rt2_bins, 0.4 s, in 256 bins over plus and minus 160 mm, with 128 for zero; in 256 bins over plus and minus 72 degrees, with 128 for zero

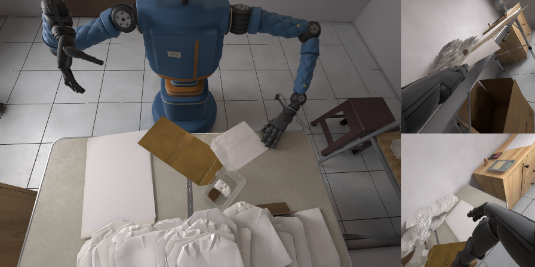R 467 -331 1054, 48 75 -45, 65 -65 -40, 96, tips 17 -13 122, 29 106 124, 6 107 125, -18 107 121. L 550 417 705, 28 -22 -93, -73 59 -36, 28, tips 57 -103 74, 33 -142 97, 6 -153 101, -22 -144 97. Camera 952 -17 1587, -43 9 -90, 7 100 6

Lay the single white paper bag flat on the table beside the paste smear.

0 128 128 128 128 128 128 0 128 128 128 128 128 128 128 128 128 128 128 128 159 167 128 128 128 133 186 128 128 128 128 128 128 128 128 128 128 128 128
